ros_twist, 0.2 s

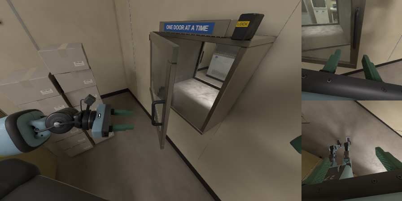R 294 -245 1253, 0 0 -100, 0 -100 0, 110. L 397 163 1102, 44 -87 -24, -90 -40 -18, 52. Camera 159 21 1398, 77 19 -60, 24 -97 0

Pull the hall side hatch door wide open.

right_twist: {linear: {x: 0.000, y: 0.000, z: 0.000}, angular: {x: 0.00, y: 0.00, z: 0.00}}
right_gripper: {position: 0.110}
left_twist: {linear: {x: 0.012, y: -0.105, z: 0.071}, angular: {x: -0.66, y: 0.27, z: 0.17}}
left_gripper: {position: 0.052}
